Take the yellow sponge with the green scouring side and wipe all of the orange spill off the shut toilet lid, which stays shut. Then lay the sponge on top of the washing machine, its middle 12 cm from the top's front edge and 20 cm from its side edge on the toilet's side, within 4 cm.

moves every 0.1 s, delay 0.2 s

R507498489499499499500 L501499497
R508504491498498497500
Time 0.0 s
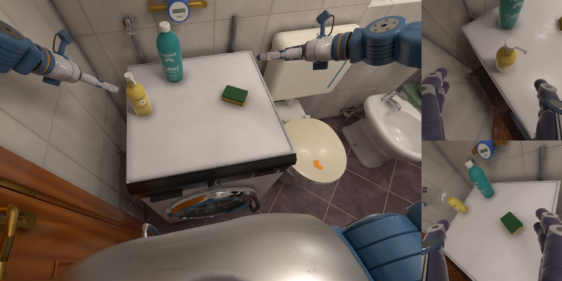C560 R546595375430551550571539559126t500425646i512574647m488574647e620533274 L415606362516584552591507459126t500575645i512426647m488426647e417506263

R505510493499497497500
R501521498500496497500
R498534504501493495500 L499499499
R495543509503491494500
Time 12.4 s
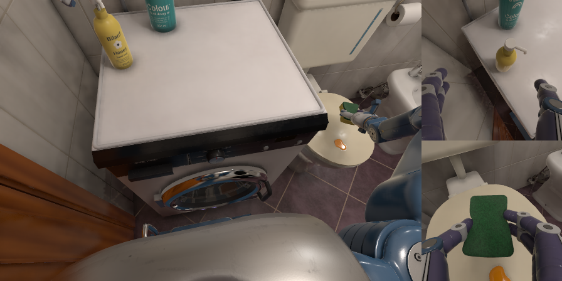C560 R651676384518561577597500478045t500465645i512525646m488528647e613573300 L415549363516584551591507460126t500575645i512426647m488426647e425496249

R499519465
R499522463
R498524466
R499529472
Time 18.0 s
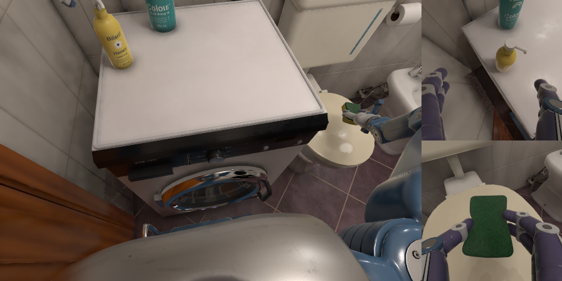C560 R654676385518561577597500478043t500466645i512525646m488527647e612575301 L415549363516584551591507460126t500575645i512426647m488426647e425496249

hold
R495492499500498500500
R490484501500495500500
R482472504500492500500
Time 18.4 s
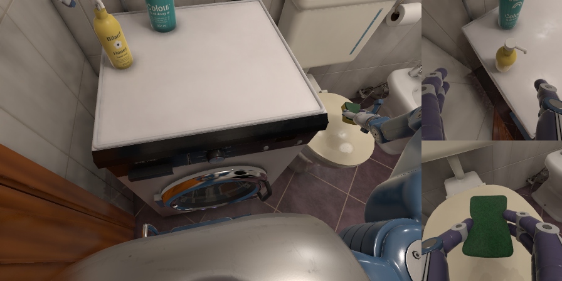C560 R653675386517561577598500479043t500466645i512525646m488527647e612574300 L415549363516584551591507460126t500575645i512426647m488426647e425496249

R475464507501488500500
R471458509501486500500
R470456509501485500500
R470455509501484500500
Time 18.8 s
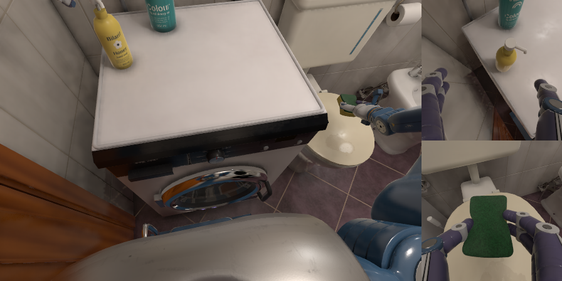C560 R643662390504561579600500495043t500466645i512525646m488527647e618564294 L415549363516584551591507460126t500575645i512426647m488426647e425496249

R471456508501485500500
R471455508501485501500
R470454508500483501500
R470455507500483501500
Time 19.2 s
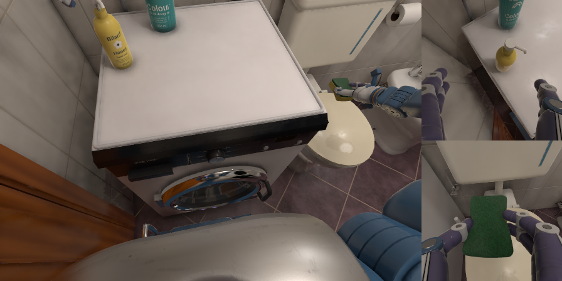C560 R628643396485559579598500518043t500466645i512525646m488527647e622557286 L415549363516584551591507460126t500575645i512426647m488426647e425496249

R469455507500483501500
R469455507500483501500
R469456507500484500500
R469457508500485500500
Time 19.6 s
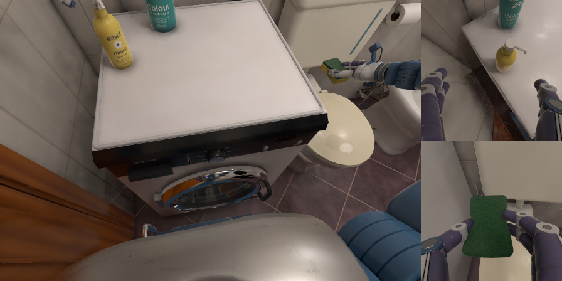C560 R614625402465558573591501542043t500466645i512525646m488527647e619549288 L415549363516584551591507460126t500575645i512426647m488426647e425496249

R470458509500485501500
R468458507501484501500
R466459505501483500500
R464462500501483500500
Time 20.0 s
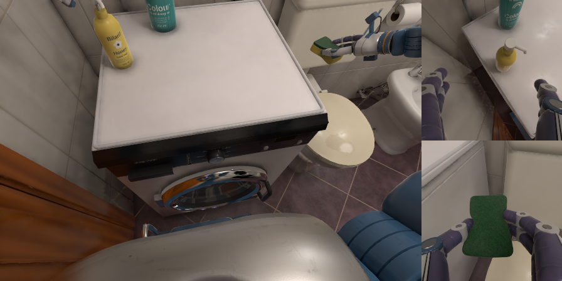C560 R599607407448558563578501563043t500466645i512525646m488527647e610541294 L415549363516584551591507460126t500575645i512426647m488426647e425496249

R461463494501483501500
R461469487500483500500
R460473482500482500500
R460479475500483500500
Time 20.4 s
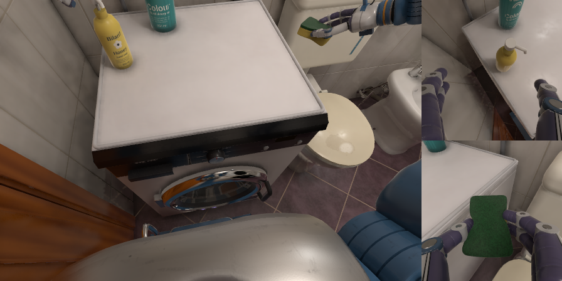C560 R581592406434558547558500581043t500466645i512525646m488527647e602534299 L415549363516584551591507460126t500575645i512426647m488426647e425496249

R460484470500484500500
R462488466500485500500
R464493462499485500500
R465496460499485499500
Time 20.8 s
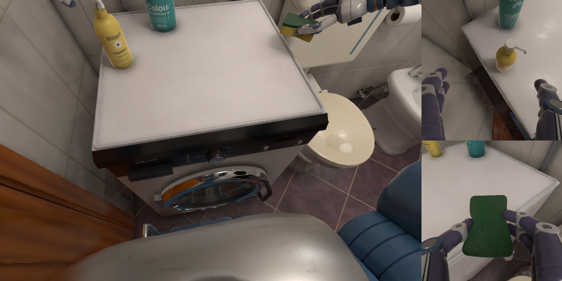C560 R562585394424558530536499593043t500466645i512524646m488527647e598526296 L415549363516584551591507460126t500575645i512426647m488426647e425496249

R465498459500486499500
R466499460499486499500
R467498460499486499500
R466498460499486499500
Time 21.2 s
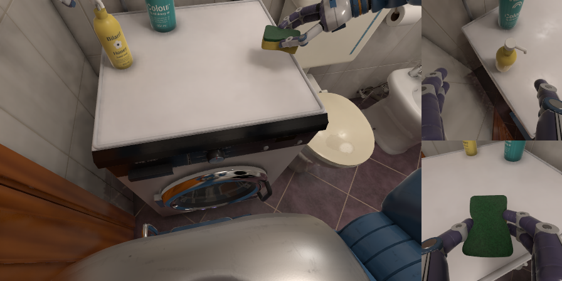C560 R545584377421560512514499599043t500466645i512524646m488527647e597519291 L415549363516584551591507460126t500575645i512426647m488426647e425496249

R466500461499487500500
R467504462499487500500
R471510466500489499500
R476518472500492500500
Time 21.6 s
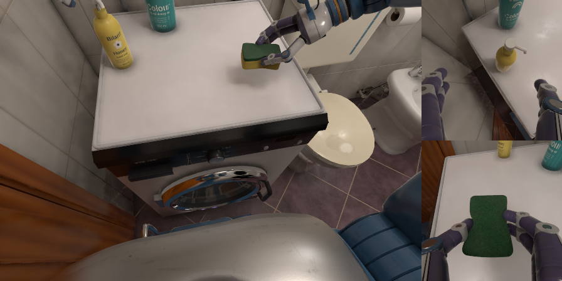C560 R530585361421561495494500600043t500466645i512524646m488527647e591512288 L415549363516584551591507460126t500575645i512426647m488426647e425496249

R484523480499495500500
R490526485499497500500
R495523490500499500500
R498516494
